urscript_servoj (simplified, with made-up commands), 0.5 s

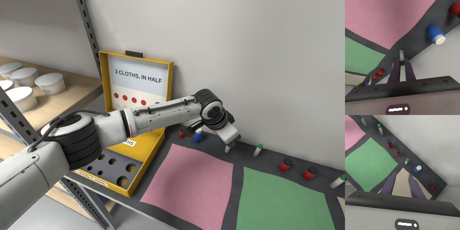R joints 131 119 -115 114 -95 84 -18, 345 -525 155, 40 12 -91, 28 -96 0, 44. L joints 73 -5 -84 60 70 -56 3, 559 -184 73, 25 -46 -85, 88 48 0, 14. Torso joints 373. Base. Head 3 41. Camera 154 4 550, 75 4 -66, 5 -100 0
right: servoj([2.2806, 2.0715, -2.0140, 1.9827, -1.6546, 1.4659, -0.3164])
right: rq_move(167)
left: servoj([1.2766, -0.0805, -1.4649, 1.0450, 1.2230, -0.9782, 0.0555])
left: rq_move(227)
set_torso([0.373])
set_base([0.000, 0.000, 0.0000])
set_head([0.0513, 0.7201])

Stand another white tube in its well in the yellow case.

right: servoj([2.2805, 2.0713, -2.0150, 1.9820, -1.6549, 1.4650, -0.3167])
left: servoj([1.3999, 0.0651, -1.4537, 1.3310, 1.1739, -1.1105, 0.3885])
left: rq_move(234)
set_head([0.0501, 0.7201])
